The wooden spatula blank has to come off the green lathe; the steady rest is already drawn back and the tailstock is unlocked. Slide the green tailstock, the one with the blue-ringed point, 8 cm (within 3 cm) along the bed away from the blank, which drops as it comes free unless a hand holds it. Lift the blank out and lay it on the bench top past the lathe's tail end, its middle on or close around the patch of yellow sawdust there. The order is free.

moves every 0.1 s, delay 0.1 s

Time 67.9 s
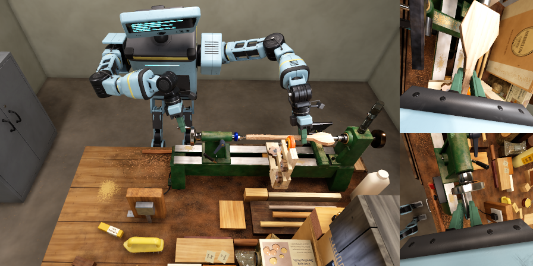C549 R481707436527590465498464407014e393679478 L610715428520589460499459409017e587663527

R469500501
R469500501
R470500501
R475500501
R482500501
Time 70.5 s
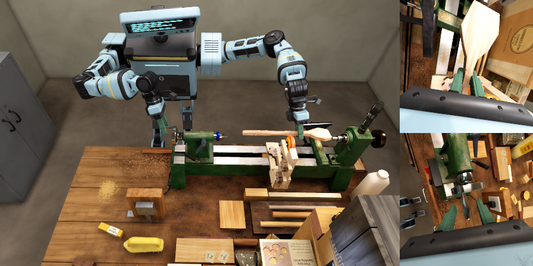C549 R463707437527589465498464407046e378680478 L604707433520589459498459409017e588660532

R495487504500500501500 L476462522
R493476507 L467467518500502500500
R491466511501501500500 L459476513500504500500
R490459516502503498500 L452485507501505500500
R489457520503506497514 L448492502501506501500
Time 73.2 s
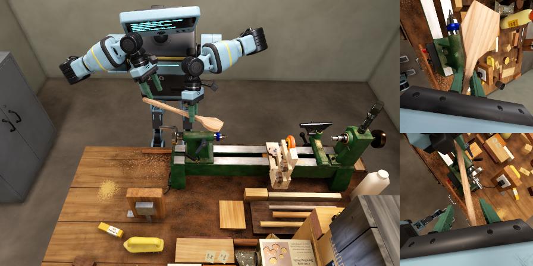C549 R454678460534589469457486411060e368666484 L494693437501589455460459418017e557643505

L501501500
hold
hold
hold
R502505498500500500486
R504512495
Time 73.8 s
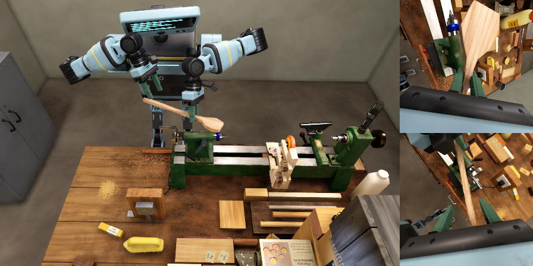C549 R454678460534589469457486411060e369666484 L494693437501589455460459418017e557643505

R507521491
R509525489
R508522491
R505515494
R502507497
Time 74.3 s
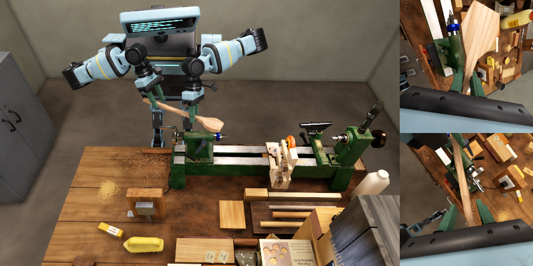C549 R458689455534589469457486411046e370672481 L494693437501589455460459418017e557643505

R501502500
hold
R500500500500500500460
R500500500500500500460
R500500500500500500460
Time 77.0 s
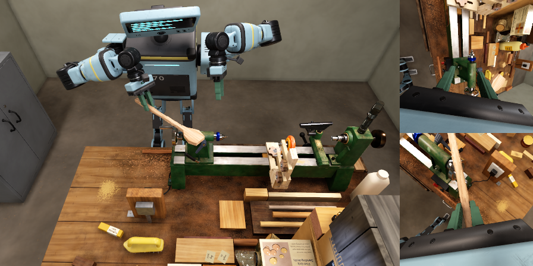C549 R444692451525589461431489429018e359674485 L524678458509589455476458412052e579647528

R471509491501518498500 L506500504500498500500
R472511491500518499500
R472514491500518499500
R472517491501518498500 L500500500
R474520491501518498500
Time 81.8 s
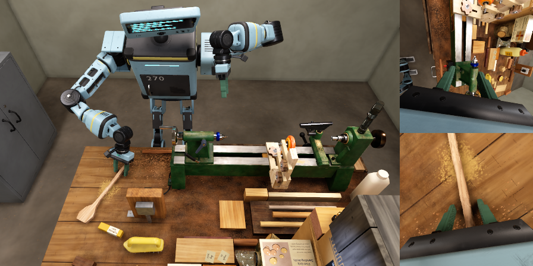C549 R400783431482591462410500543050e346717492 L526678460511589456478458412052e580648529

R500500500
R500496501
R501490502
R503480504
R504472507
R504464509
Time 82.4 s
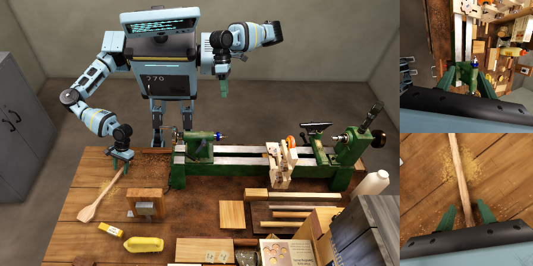C549 R401776433482591462410500543050e345714492 L526678460511589456478458412052e580648529

R505459510
R505463510
R504469509e499483498
R502478506
R501487503
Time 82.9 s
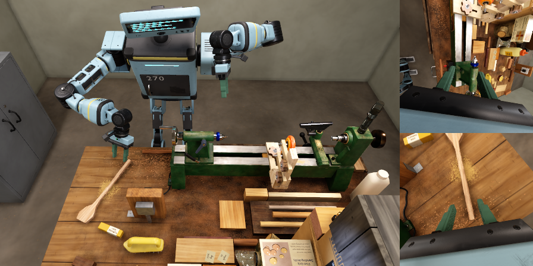C549 R403757438482591462410500543050e343705491 L526678460510589455478458412052e580648530

R501495502
hold
hold
hold
hold
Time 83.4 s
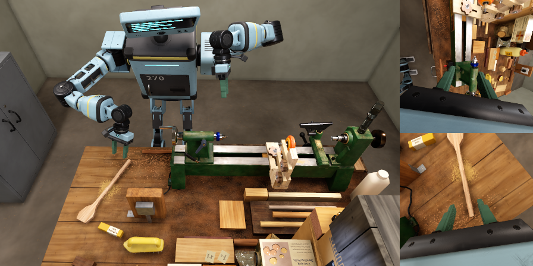C549 R403755438482591462410500544050e344704491 L526678460511589456478458412052e580648529

hold
hold
hold
hold
hold
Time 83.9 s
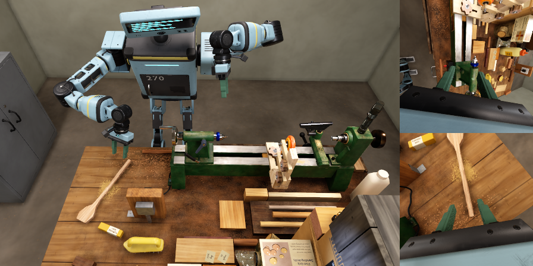C549 R403755438482591462410500544050e344705491 L526678460511589456478458412052e580648529

done
